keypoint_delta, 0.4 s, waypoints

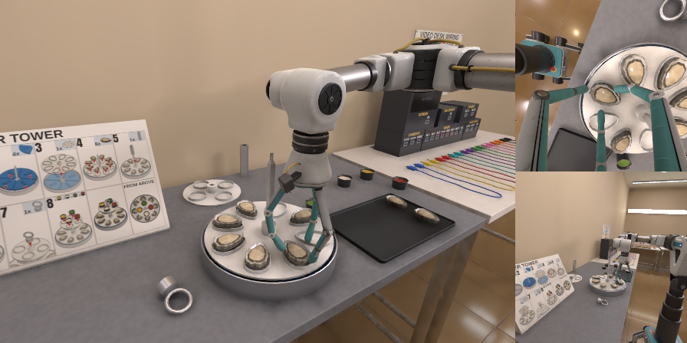R 90 349 456, 0 100 1, -46 0 89, 58, tips 0 -35 200, 30 18 199, -31 18 200. Base. Camera 1253, 1 38 92, 100 -1 0

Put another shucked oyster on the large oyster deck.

R604476598479500486525501510t500500500i500500500m500500500 B500500500
